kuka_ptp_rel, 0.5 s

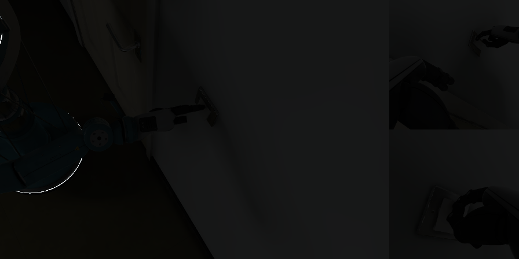R joints 66 28 -65 78 12 -20 75, 686 -67 1220, 55 54 -64, 75 3 67, 0, tips 33 78 95, 28 108 121, 5 41 64. L joints 137 26 -90 102 98 -92 76, 403 70 1440, 0 0 -100, -100 0 0, 96, tips 15 12 123, 21 -106 124, 4 -106 125. Torso joints 465. Camera 699 -457 2123, 3 37 -93, 97 23 12

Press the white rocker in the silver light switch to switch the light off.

R: PTP_REL {A1 -7.24, A2 11.49, A3 4.10, A4 15.29, A5 -1.42, A6 -2.27, A7 1.28}
R: SET_index({index_x -0.1, index_y -2.5, index_z 1.8})
L: PTP_REL {A1 0.05, A2 0.00, A3 0.03, A4 0.06, A5 0.03, A6 -0.03, A7 0.07}
